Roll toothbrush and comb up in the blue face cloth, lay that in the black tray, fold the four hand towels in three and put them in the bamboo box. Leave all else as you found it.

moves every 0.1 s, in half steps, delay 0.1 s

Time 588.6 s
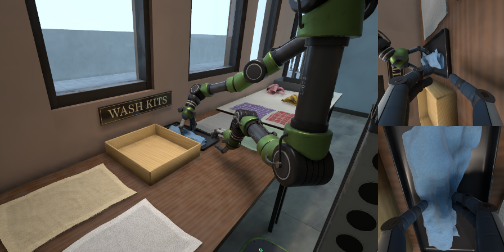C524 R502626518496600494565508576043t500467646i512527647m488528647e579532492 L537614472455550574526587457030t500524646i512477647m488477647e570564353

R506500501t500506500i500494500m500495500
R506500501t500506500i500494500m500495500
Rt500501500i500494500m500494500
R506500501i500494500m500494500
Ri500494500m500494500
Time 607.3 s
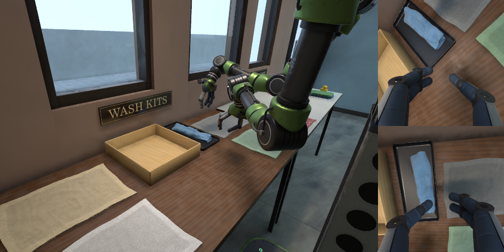C524 R526589534487599510564500577031t500475645i512523646m488523646e606545483 L548598480464589528593537502030t500524646i512476647m488476647e566555378

R520502510 L516494528500460481500
R522502511498500499500 L517494531500462481500
R522502511498500499500 L516494533500462481500
R523504509499500497500 L516494533501460479500
R521502508499500497500 L514494532501460479500
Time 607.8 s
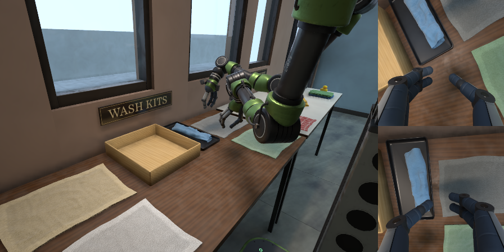C524 R531590537489599509563500578031t500475645i512523646m488523646e608545484 L552597487472595516592522533030t500524646i512476647m488476647e565554388

R521502508499500497500 L515494530500460481500
R521502508 L514494532500462481500
R521502508499498497500 L517494531500462481500
R523502509 L515496530501460479500
R520502510499500497500 L513494529500460481500
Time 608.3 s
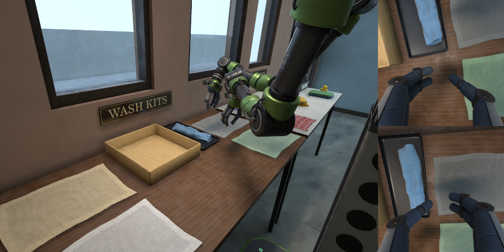C524 R535591539490599508563500578031t500475645i512523646m488523646e609545484 L555596494481598509582510557030t500524646i512476647m488476647e564552393

R518502509498500499500 L512496526501464482500
R516502507498500499500 L511494525500468484500
R516502505 L510496518501474487500
R512500503499500497500 L508496514501480491500
R507500500 L505498508
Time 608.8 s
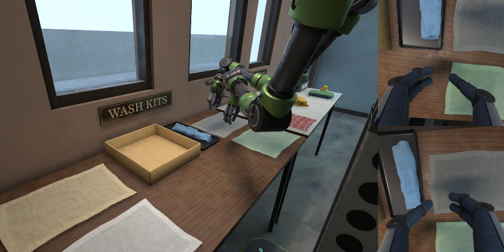C524 R539592542491599507563500578031t500475645i512523646m488523646e610545485 L558596500493600505564501577030t500524646i512476647m488476647e563551398

hold
L501498498
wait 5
L499498495
R499496497
hold
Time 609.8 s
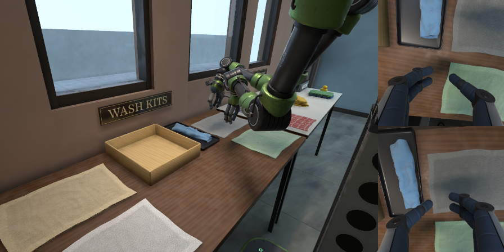C524 R539592542492599507563499578031t500475645i512523646m488523646e610545485 L559596500493600505563500578030t500524646i512476647m488476647e563550398

hold
R500498496
hold
B502496500
B507487500
B513474500
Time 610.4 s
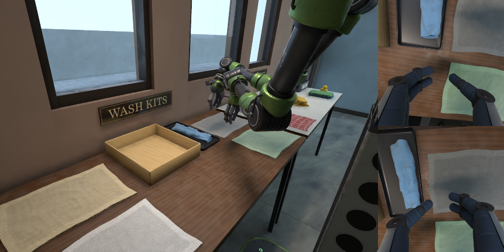C524 R539592542492599507563499578031t500475645i512523646m488523646e610545486 L559596500493600505563500578030t500524646i512476647m488476647e564550399

B519462501
L504504512 B524452501
B527447500
B527446500
B526449501
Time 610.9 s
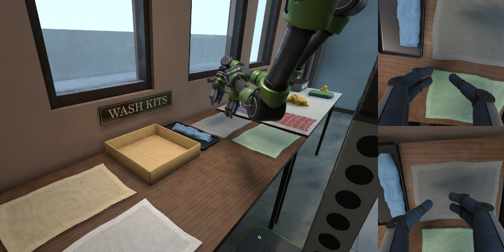C524 R545592569492599507563500578031t500475645i512523646m488523646e616545515 L564596527493600505563501578030t500524646i512476647m488476647e570550428

B523455501
B518464500
B512476500
R500496493 B505489500
hold
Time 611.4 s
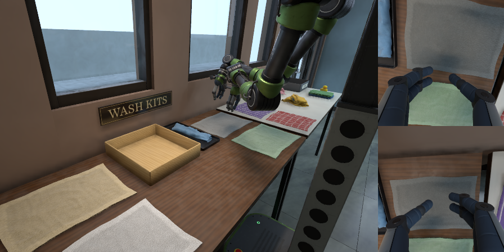C524 R550592590492599506562500578031t500475645i512523646m488523646e621545533 L569596549493600505563501578030t500524646i512476647m488476647e574551446

hold
hold
hold
hold
hold
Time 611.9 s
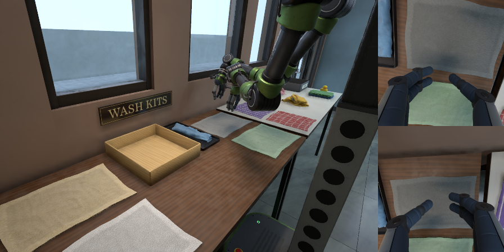C524 R550592589492599507562499578031t500475645i512523646m488523646e621545533 L569596547493600505563500578030t500524646i512476647m488476647e574550446

hold
hold
hold
hold
hold
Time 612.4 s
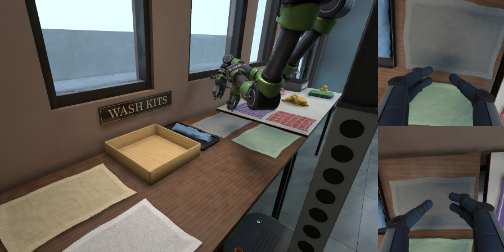C524 R550592589492599507562499578031t500475645i512523646m488523646e621545533 L569596548493600505563500578030t500524646i512476647m488476647e574550446

hold
R503506499 L505504503
R503512499 L508512507
R504522500498500499500 L513518513498500499500
R506526501498502496500 L516522516499502497500
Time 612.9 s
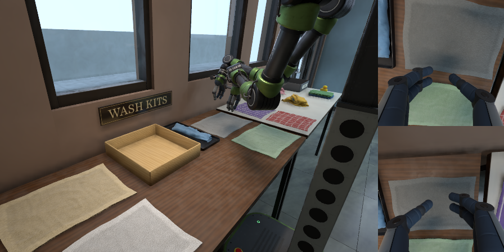C524 R550593589492599507562500578031t500475645i512523646m488523646e621545533 L570597549493600505563501578030t500524646i512476647m488476647e574550447

R507530504498502496500 L518526520499502497500
R508534507498502496500 L520530521499502497500
R508538507 L521532524
R509538505497502498500 L523532523498500496500
R507540504497502498500 L524532526
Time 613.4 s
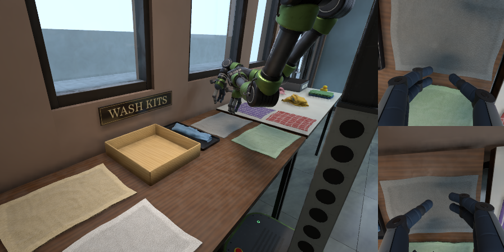C524 R551600591495600505563500577031t500475645i512523646m488523646e620544535 L574603553495600504563501577030t500524646i512476647m488476647e575548451

R507540504498502496500 L525534524498502496500
R507540504498500496500 L522534525
R507540504498500496500 L521536524499502497500
R505542503 L522536525499500497500
R503542502498500496500 L522538525499500497500
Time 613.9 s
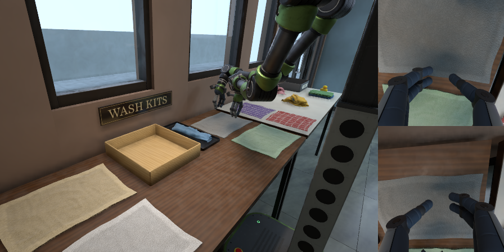C524 R553609592497600502564500577031t500475645i512523646m488523646e619543537 L579611560497600502564501577030t500524646i512476647m488476647e576545459

R503542499 L522538522499500497500
R503542499 L519538523499500497500
R501540498498500499500 L517536519498500496500
R501538498498500499500 L514534515
R501532498 L511530509
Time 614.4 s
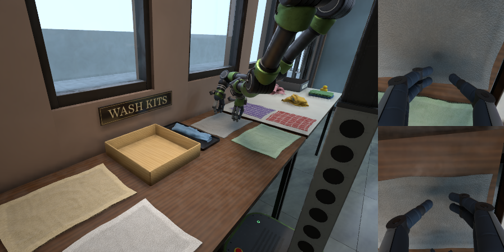C524 R554620593499600500564500577031t500475645i512523646m488523646e616540541 L583621566499600500564501577030t500524646i512476647m488476647e576537471

R502526497 L507526504
R502520497 L504520500
R499514497 L502514497
R499508497 L499508497
L499502497
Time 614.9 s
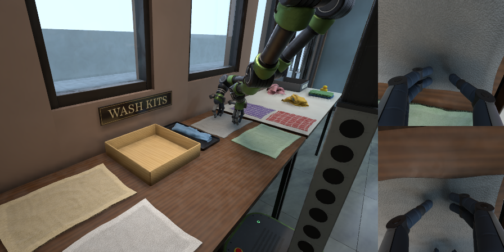C524 R554626593500600500564500577031t500475645i512523646m488523646e615538543 L585626567500600500564501577030t500524646i512476647m488476647e577534474

R502500497
hold
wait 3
R500500496 L500500496
L500504496
R499502497 L502504497
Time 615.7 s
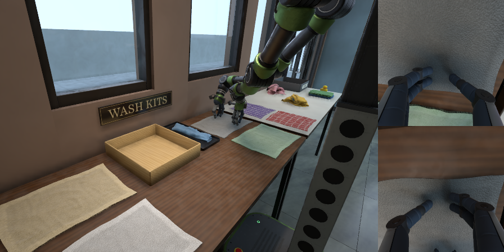C524 R554626593500600500564500577031t500475645i512523646m488523646e615538543 L584626567500600500564500577030t500524646i512476647m488476647e577534475

R501502498 L501504498
R501504498 L501504498
L499506497
R499502497 Lt500501500
R499502497
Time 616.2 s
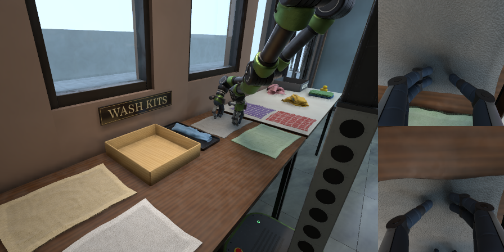C524 R554628593500600500564500577031t500475646i512523646m488523646e614537544 L585628567500600500564500577031t500524646i512476647m488476647e577533476

hold
Lm500501500
Rm500501500
Ri500501501 Lt500502500i500501500
hold
Rt500504500i500497500m500497500 Lt500497500i500504500m500504500
R501502498t500505500i500495500m500496500 Lt500496500i500505500m500505500
Ri500495500
Rt500505500i500495500m500496500 Lt500495500i500505500m500505500
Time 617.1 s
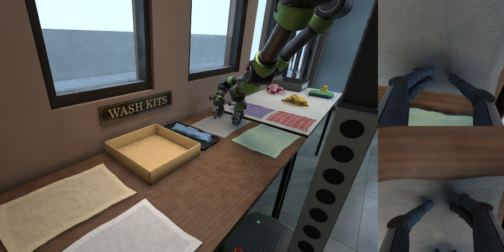C524 R554628593500600500564500577027t500478645i512522647m488522646e614537544 L584628567499600500564501577027t500523645i512478646m488478646e576532477

R502502497t500505500i500495500m500496500 L501504494i500505500m500505500
Rt500505500i500495500 Lt500496500
Rt500505500i500495500m500496500 Lt500495500i500504500m500504500
R502504497t500505500i500495500m500496501 Li500504500m500504500
Rt500505500i500495500 Lt500496500i500504500m500504500
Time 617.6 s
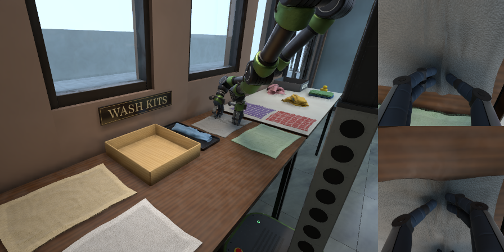C524 R554628593499600500564500577014t500485645i512515647m488517646e614537545 L584628567499600500564500577015t500516645i512484646m488484646e576532477

Rt500505500i500495500m500496500 Lt500496500i500504500m500504500
Rt500505500i500495500m500495500 L500506496t500496500i500504500m500504500
Rt500505500i500495500m500495500 Lt500496500i500504500m500504500
Rt500505500i500495500m500496500 Lt500496500i500504500m500504500
Rt500505500i500495500m500495500 L500504493t500496500i500504500m500504500
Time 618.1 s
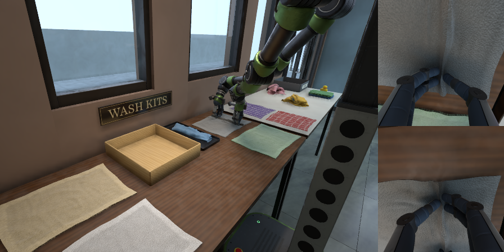C524 R554628593499600500564500577003t500490646i512509647m488512647e614537545 L585628567500600500564500577005t500512645i512489646m488489646e576532477

Rt500501500i500494500m500495500 Lt500495500i500504500
R502504497i500498499m500494500 Lt500499500i500504500m500504500
Rm500493499 Li500505500m500505500
R501504494m500493499 Lt500500499i500506500
Rt500508496i500493497m500494497 Li500501500m500506500
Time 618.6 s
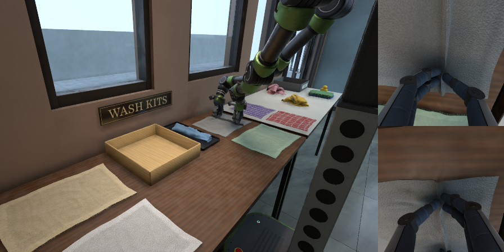C524 R554627594499600500564500577001t500490647i512508647m488508648e614537545 L584628567500600500564500577002t500511646i512492647m488492647e576532477

Rt500519490i500485493m500486493
Rt500528483i500477489m500479488 L503504495m500506499
Rt500530481i500476487m500477487 Lt500492497i500506498m500505498
Lt500482491i500515493m500513493
Rt500529482 L501504494t500472484i500522488m500520488
Lt500471482i500524487m500522487
Li500523488
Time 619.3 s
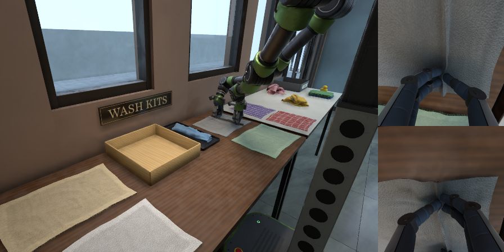C524 R554628593500600500564500577000t500492645i512506646m488507646e614537544 L584628567499600500564500577000t500511645i512494646m488496646e576532477

hold
L501504494t500472483
R501504498
L501506494
R501502498
hold
L501504494
hold
R499504497
L502506492
